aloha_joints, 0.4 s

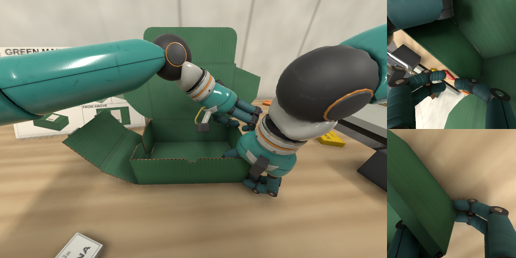R joints 80 51 -94 120 53 -67 -138, 388 -116 8, 25 5 -97, -56 -81 -18, 4, tips 0 -11 130, 12 11 130, -12 9 128. L joints 62 24 -53 87 69 -52 -74, 485 -129 91, 15 -72 -68, 73 54 -42, 13, tips 0 13 126, 12 -17 130, -12 -17 131. Torso joints 477. Base. Head 0 33. Camera 196 0 270, 84 0 -54, 0 -100 0
[1.082, 0.421, -0.926, 1.521, 1.212, -0.914, -1.288, 0.10, 0.000, 0.013, 0.126, 0.012, -0.017, 0.130, -0.012, -0.017, 0.131, 1.389, 0.889, -1.637, 2.099, 0.918, -1.167, -2.402, 0.03, 0.000, -0.011, 0.130, 0.012, 0.011, 0.130, -0.012, 0.009, 0.128, 0.477, 0.000, 0.000, 0.000, 0.000, 0.577]

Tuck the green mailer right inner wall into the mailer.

[1.065, 0.415, -0.937, 1.502, 1.217, -0.912, -1.300, 0.32, 0.000, 0.041, 0.140, 0.012, -0.017, 0.130, -0.012, -0.017, 0.131, 1.398, 0.894, -1.633, 2.107, 0.915, -1.172, -2.397, 0.00, 0.000, -0.006, 0.126, 0.012, 0.006, 0.127, -0.012, 0.007, 0.128, 0.475, 0.000, 0.000, 0.000, 0.000, 0.576]
